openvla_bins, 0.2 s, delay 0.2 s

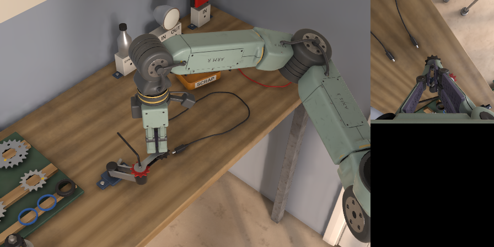R -65 44 1113, 0 69 72, 11 72 -68, 7. Camera 940, 0 -69 -72

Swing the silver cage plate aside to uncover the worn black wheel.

123 127 130 128 128 128 0
